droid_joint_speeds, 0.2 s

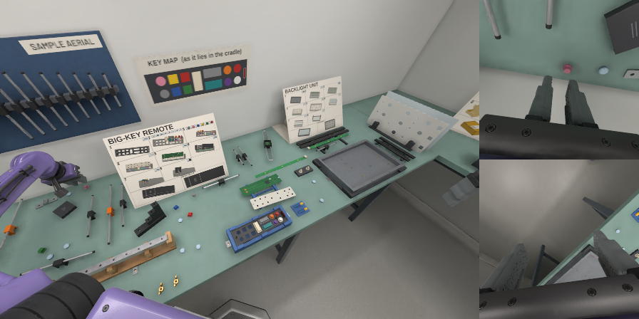R joints 149 73 46 95 -29 -128 62, 461 -449 1165, 0 0 -100, 0 100 0, 94. L joints 138 99 33 63 -77 -63 25, 403 785 925, 34 25 -91, -62 79 -2, 22. Torso joints 803. Base. Head 14 46. Camera 129 21 1520, 68 17 -72, 25 -97 0

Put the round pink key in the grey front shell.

[0.01, 0.00, 0.00, 0.01, 0.00, -0.01, 0.01, 0.00, -0.05, -0.28, -0.39, -0.26, 0.48, 0.29, -0.26, 0.77, 0.000, 0.000, 0.000, 0.00, 0.00, 0.00]
